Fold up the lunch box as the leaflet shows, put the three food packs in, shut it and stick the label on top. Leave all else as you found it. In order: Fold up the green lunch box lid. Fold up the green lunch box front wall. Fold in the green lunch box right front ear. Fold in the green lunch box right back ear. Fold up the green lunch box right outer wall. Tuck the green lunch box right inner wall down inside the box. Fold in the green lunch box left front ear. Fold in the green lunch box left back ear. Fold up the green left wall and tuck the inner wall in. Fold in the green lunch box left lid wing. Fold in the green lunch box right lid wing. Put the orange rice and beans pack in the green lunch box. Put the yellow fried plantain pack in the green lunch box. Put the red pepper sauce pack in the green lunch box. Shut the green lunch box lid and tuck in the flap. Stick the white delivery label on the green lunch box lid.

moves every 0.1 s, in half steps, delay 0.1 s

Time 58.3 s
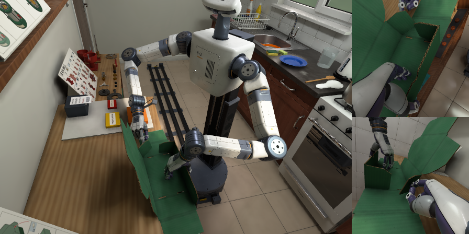C540 R471696427532586461486464408000t533578595i527608622m505540564r490537558l478537554e439637543 L515694379531595493593468479064t513484623i521403627m503407625r488400622l472397603e601654382

R515506442490494535500
R505510443494506537500i502502499
R498510445499514535500
R496514451503522531500
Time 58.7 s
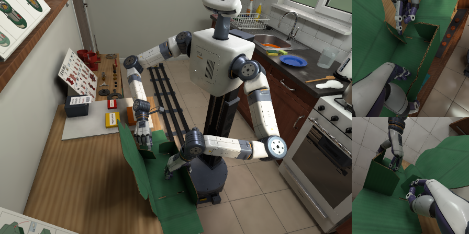C540 R475697415513589456501456410000t533578595i530609621m505540564r490537558l478537554e443647535 L515694379531595493593468479064t513484623i521403627m503407625r488400622l472397603e601654382

R491512460503526528500
R493510476501518518500i499501500 Li500493498
Li499493498
hold
